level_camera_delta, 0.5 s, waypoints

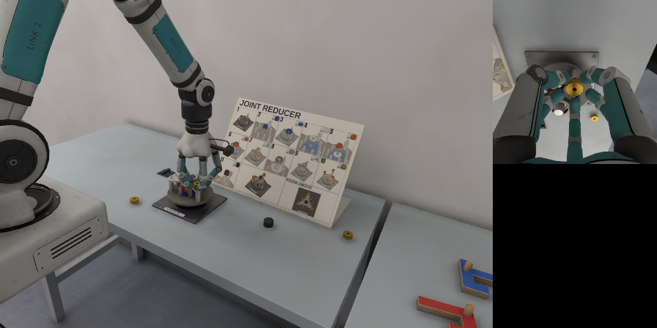R -109 462 834, 0 100 0, -99 0 -11, 34, tips 0 -25 146, 24 -8 147, 15 20 147, -15 20 146, -23 -7 146. Base. Camera 565, 2 43 90, 100 -5 0

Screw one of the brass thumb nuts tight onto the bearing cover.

R500505500500434500484t500508500i493503500m496493500r504494500l506502500 B500500500
